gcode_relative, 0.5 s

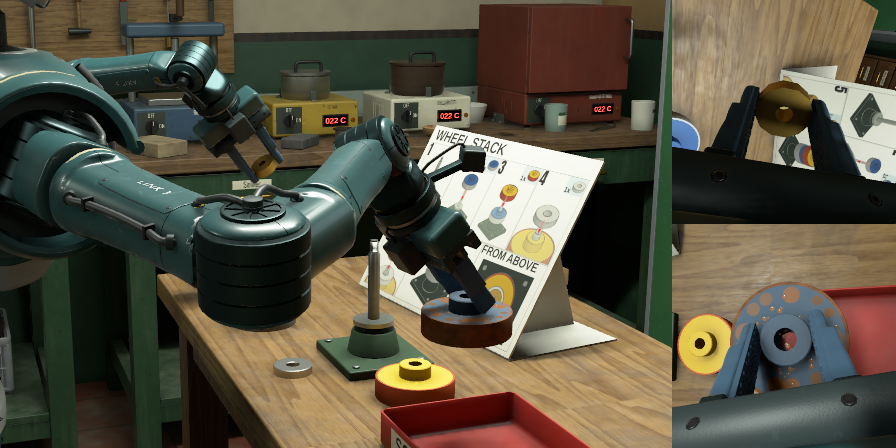R 480 -292 175, 60 6 -80, 9 -100 -1, 40. L 478 345 218, 59 17 -79, 80 -8 59, 40. Base. Camera -119 -1277 513, 40 89 -22, 91 -41 0

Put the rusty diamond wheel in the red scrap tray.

T1 G91 G1 X-5.1 Y-62.5 Z-52.5 A-0.2 B0.1 C-9.4 S29.6
T2 G91 G1 X0.0 Y0.0 Z0.0 A0.0 B0.0 C0.0 S0.4
